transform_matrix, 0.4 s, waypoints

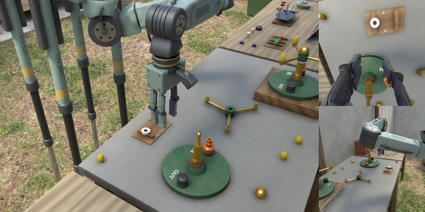R 592 -138 128, 1 0 -100, 3 100 0, 43. Base. Camera 993 -635 612, -53 62 -58, 76 65 0
matrix: -0.999 0.030 0.011 0.592 0.030 1.000 -0.002 -0.138 -0.011 -0.001 -1.000 0.128; gripper: 0.043
base: 0.000 0.000 0.000

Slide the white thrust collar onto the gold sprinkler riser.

matrix: -0.976 -0.218 0.000 0.507 -0.218 0.976 0.001 -0.129 -0.001 0.001 -1.000 0.052
